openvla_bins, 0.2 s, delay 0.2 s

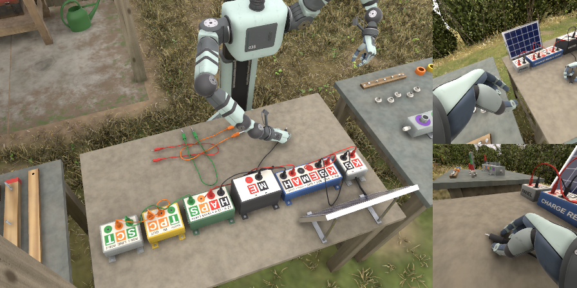R 315 -51 1548, 33 -10 94, 89 37 -27, 14, tips 14 21 105, 13 59 105, 5 37 62, -8 34 55. L 618 -362 1471, -50 67 55, -41 -74 53, 14, tips 13 -21 104, 13 -58 105, 5 -37 62, -8 -34 56. Base. Camera 1238, 0 -58 -81

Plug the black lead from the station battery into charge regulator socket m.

128 128 128 128 128 128 12 128 130 128 128 126 128 128 128 128 128 128 128 128 128 128 128 128 128 45 128 128 128 128 128 128 128 128 128 128 128 128 128 128 128
